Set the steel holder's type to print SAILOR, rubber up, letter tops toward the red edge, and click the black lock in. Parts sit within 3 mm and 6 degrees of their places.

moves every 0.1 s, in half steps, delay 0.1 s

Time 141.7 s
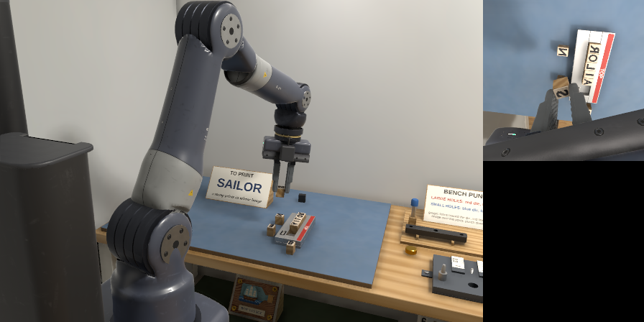C518 R531609508489599493598510483019e492509456

R519550455490534500500
R508532480
R502514496499502498500
hold
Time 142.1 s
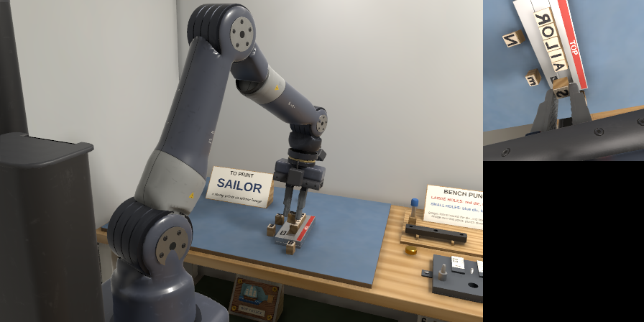C518 R535618500487599490592508463019e496511457

hold
R498514501501500502500
R500526503
R501526502
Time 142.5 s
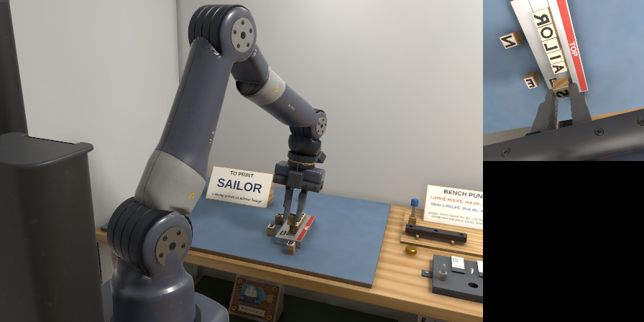C518 R535621500487599490592509462019e497512458

R500516500
R500510497
R502504496
R505502497
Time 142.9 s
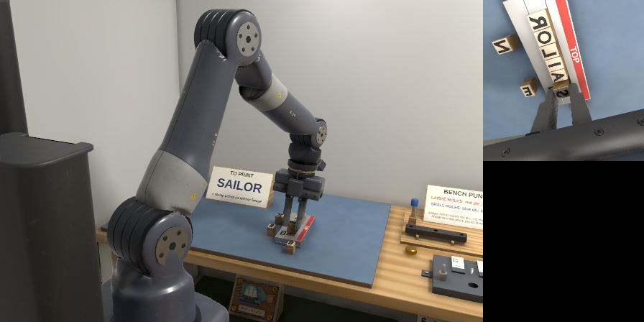C518 R535624500486599491592509462019e499513459

hold
R500504500499498496500
R498506501498500490500
R498508501496500488500
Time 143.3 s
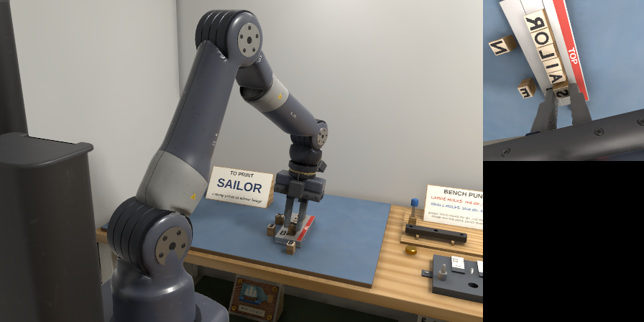C518 R536625500489599490593507463019e498513460

R498508501496500491500
R500504503
R501502504499500498500
R500502503
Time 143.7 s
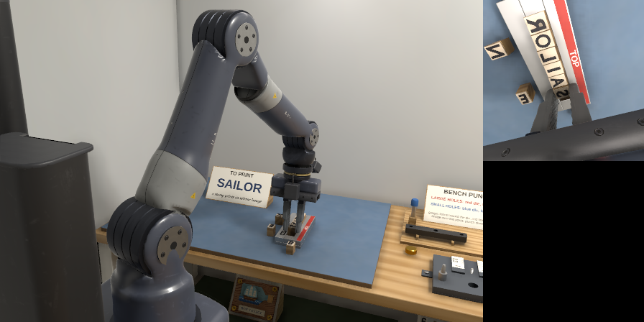C518 R536627501494599488593501463019e497513461

R500504500
hold
hold
R500502500501500502515
hold
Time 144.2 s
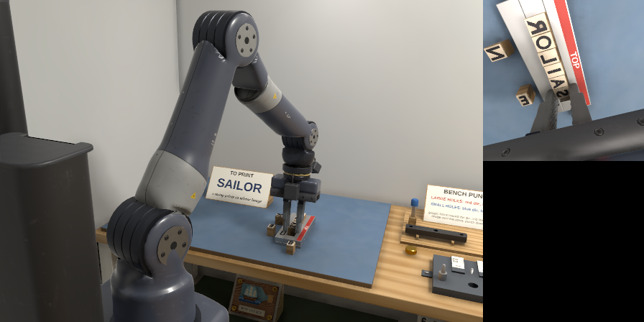C518 R536627501495599487593500463019e497513461

hold
hold
R499496498
R499488498
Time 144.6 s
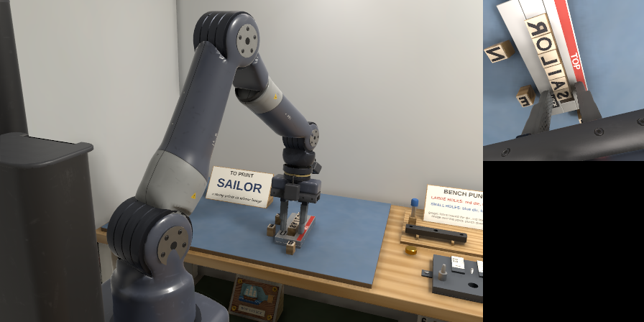C518 R536627501494599487593501463034e498513461

R501480502
R504474517502500499500
R508474536503498498500
R515484570504496499500
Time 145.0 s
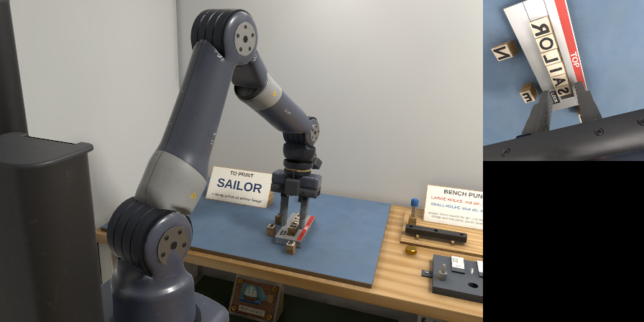C518 R536623504495599488593501463034e496513461

R522494602506494498500
R526500616508492497500
R527500623509492496500
R529500621509494496500
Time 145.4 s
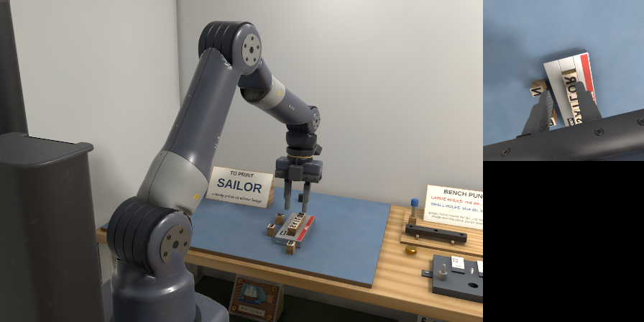C518 R541622526497600493595501468034e501522474

R528500620510494498500
R526500614509494499500
R523500599508494497500
R514500566
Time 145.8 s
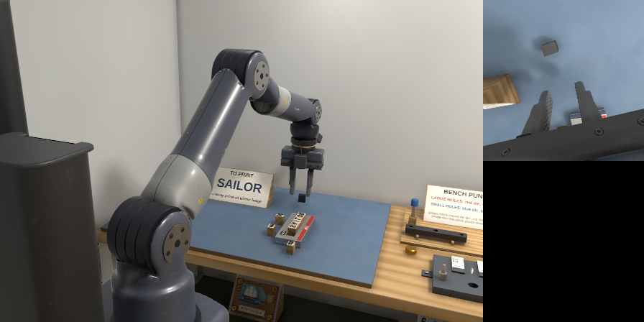C518 R547622552499600498596501472034e505537487

R509498533504498499500
R505498511
hold
R499498498
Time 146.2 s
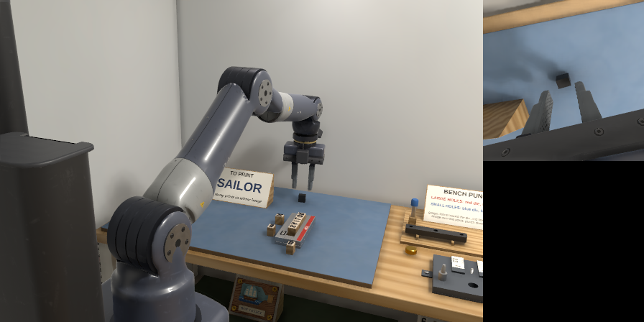C518 R549622559499600500596501474034e506541490

hold
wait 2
R500500497499498498500
R502504496
R503514498
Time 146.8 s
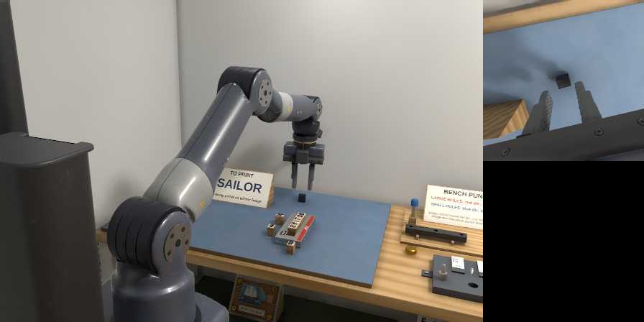C518 R549622559500600500597500474034e506541490

R502522496
R500526497
R500524497
R500516497
